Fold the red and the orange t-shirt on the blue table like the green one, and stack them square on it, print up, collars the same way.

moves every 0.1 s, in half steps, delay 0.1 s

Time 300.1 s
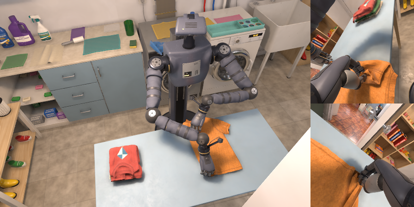C548 R559802379500600500522500402000t516546621i521558626m503555625r487552622l473554609e483744442 L549800456500600500560500580000t517454622i521439626m504443625r487447621l472446609e643760494

R503500495t499487503i500502499m501505500r500508500l499508500 L503500505t498504501i500505498m500499499r500495500l500495500
R503500495t499484503i500506500m500508501r500508500l500506500 L505500505t498514502i500498499m500494500r501492500l500493500
R503500495t500488502i500505501m500505501l500506500 L507500504t498512502i500499499m500496500r500492500
R503500497t500487500i500506500m500506500r500507500l500507500 L507498504t499515501i500492500m500492500r500491500l500491500
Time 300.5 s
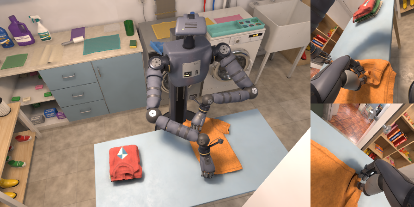C548 R560802378500600500522500402017t515530625i521562625m504562625r487562622l472563609e484744442 L550800457500600500560500580011t515465624i521439625m504439625r488440621l472440609e644760495

R501500498i500503500m500503500r500504500l500505500 L507498504t500506500i500496500m500497500r500495500l501494500
R501500498t500492499i500504500m500504500r500504500l500505500 L507498504t500506500i500495500m500495500r500495500l501493500
L509498504t500502500r500497500
R498496500500498500500t501498500 L513496501l500497500
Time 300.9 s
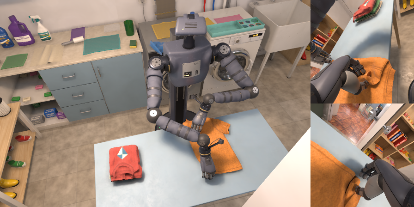C548 R560802378500600500522500402030t514521624i521566625m504566625r487567622l472569609e484744442 L552800458500600500560500580024t515473624i521434625m504434625r488434621l473432609e645760496

R494492500t501501500 L516494500500498500500
R490488501500496500500t501503501 L522488497500496500500
R486482502500492500500t500505501 L528482495500494500500
R484476502500488500500t500505500 L533476494500494500500
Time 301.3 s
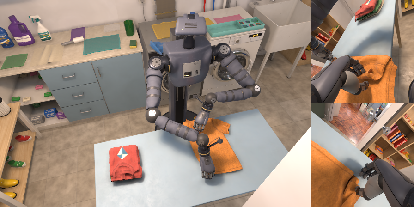C548 R558799378500600500526500403030t515522625i521567625m504567625r487568622l472570609e482743441 L557797457500600500558500581026t515474624i521433625m504433625r487432621l473430609e649758498

R480472503500488500500 L537472493500492500500
R476468504500488500500 L541468490500492500500
R474466503500486500500 L542468487500490498500
R472464503500484500500 L546466486500490498500
